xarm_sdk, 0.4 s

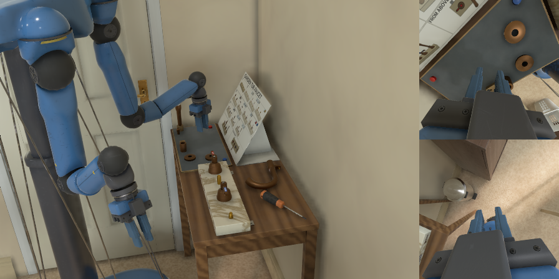R 331 -426 232, 29 -24 -93, -64 -77 0, 24. L 366 463 117, 4 1 -100, -55 -84 -3, 27. Base. Camera 654 -1325 1009, -13 88 -47, 99 12 -6
right.set_servo_cartesian([330.7, -425.6, 232.0, 180.0, -22.2, -39.9])
right.set_gripper_position(215)
left.set_servo_cartesian([366.0, 463.0, 116.6, -178.2, -1.4, -33.2])
left.set_gripper_position(243)
base.move(0.0, 0.0, 0.0)

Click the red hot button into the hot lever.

right.set_servo_cartesian([330.5, -425.6, 232.0, 179.9, -22.2, -39.9])
left.set_servo_cartesian([368.6, 565.9, 80.7, -178.9, -0.4, -21.4])
